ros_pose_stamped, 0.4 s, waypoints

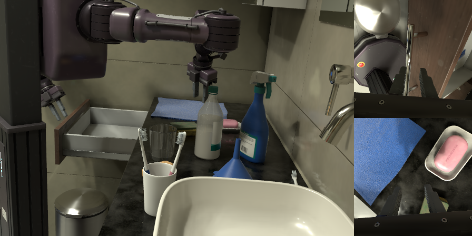R 485 -158 261, 22 20 -96, 3 -98 -19, 42. L 181 379 77, 26 -56 -79, 62 -53 58, 24. Base. Camera -473 -1199 604, 61 74 -29, 78 -62 7
right_pose: {position: {x: 0.4851, y: -0.1580, z: 0.2613}, orientation: {x: -0.989, y: -0.006, z: -0.110, w: 0.099}}
right_gripper: {position: 0.0421}
left_pose: {position: {x: 0.1809, y: 0.3787, z: 0.0774}, orientation: {x: 0.875, y: 0.359, z: 0.016, w: 0.324}}
left_gripper: {position: 0.0237}
base: {forward: 0.0000, left: 0.0000, turn_left: 0.000}

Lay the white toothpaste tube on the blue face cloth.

right_pose: {position: {x: 0.5320, y: -0.2260, z: 0.2341}, orientation: {x: -0.987, y: -0.126, z: -0.086, w: 0.041}}
left_pose: {position: {x: 0.2226, y: 0.3573, z: 0.1462}, orientation: {x: 0.886, y: 0.373, z: 0.015, w: 0.276}}
left_gripper: {position: 0.0577}
base: {forward: 0.0000, left: -0.0001, turn_left: 0.000}
